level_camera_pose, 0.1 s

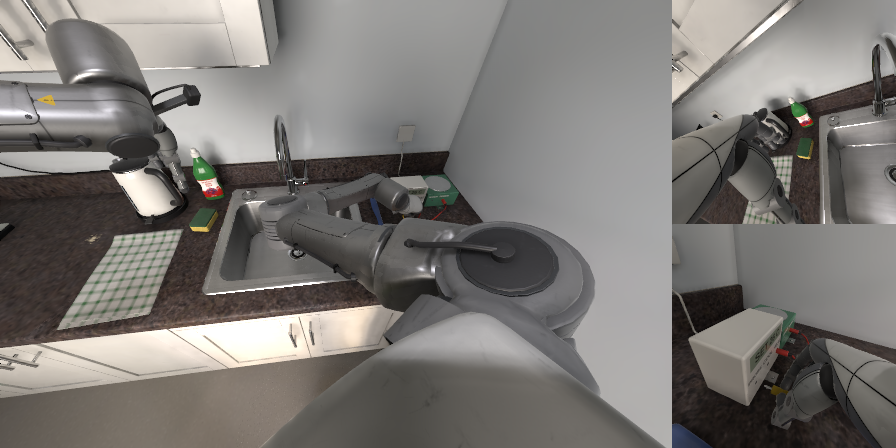R 256 597 635, -7 90 43, 99 0 16, 0, tips 18 40 122, 19 62 124, 7 48 68, -11 46 60. L -340 275 415, 0 100 0, 64 0 -77, 104, tips 9 10 133, 25 -112 135, 6 -113 135, -11 -113 131. Base. Camera 629, 0 73 69, 100 0 0
R564649409493590543599500516000t500500500i500500500m500500500r500500500 L415569354500600500564500423104t500500500i500500500m500500500r500500500 B500500500

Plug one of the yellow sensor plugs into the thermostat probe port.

R564649409493590542599500515000t502508497i501491495
